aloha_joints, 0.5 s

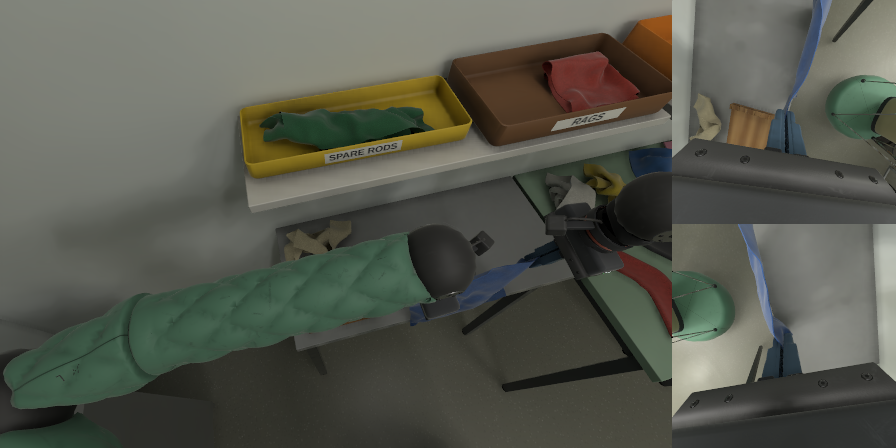R joints 90 59 -74 132 95 -88 -17, 586 -188 207, 15 21 -97, 99 0 15, 2. L joints 98 41 -83 130 93 -83 2, 580 30 207, 16 -21 -97, -99 -6 -15, 2. Torso joints 505. Base. Camera 417 211 748, 52 -9 -85, -21 -98 -3
[1.711, 0.717, -1.455, 2.265, 1.617, -1.451, 0.041, 0.02, 1.569, 1.035, -1.289, 2.309, 1.667, -1.531, -0.301, 0.02, 0.505, 0.000, 0.000, 0.000]

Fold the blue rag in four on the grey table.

[1.700, 0.713, -1.516, 2.255, 1.400, -1.415, 0.062, 0.00, 1.536, 1.035, -1.329, 2.302, 1.451, -1.445, -0.295, 0.00, 0.504, 0.000, 0.000, 0.000]
